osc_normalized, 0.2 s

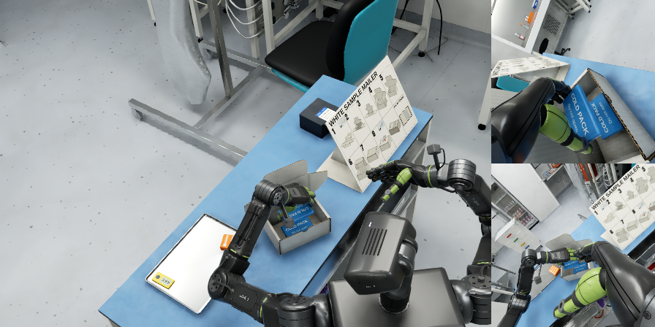R 375 -42 365, -17 89 -42, 97 8 -21, 96, tips 15 -12 123, 21 106 124, 4 106 125, -13 107 122, -28 104 102. L 519 173 113, 26 10 -96, -36 93 0, 96, tips 15 12 123, 20 -100 125, 4 -100 125, -12 -93 121, -27 -93 108. Base. Camera -628 259 1593, 68 3 -73, -7 -99 -11

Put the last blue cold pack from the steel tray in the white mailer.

[0.000, 0.000, 0.000, 0.000, 0.000, 0.000, -1.00, 0.000, 0.000, 0.000, 0.000, 0.000, 0.000, 0.000, 0.000, 0.000, 0.000, 0.000, 0.000, 0.000, 0.000, 0.000, 0.008, -0.003, -0.027, 0.000, 0.000, 0.000, -0.71, 0.000, 0.000, 0.000, 0.000, 0.000, 0.000, 0.000, 0.000, 0.000, 0.000, 0.000, 0.000, 0.000, 0.000, 0.000, 0.000, 0.000, 0.000]
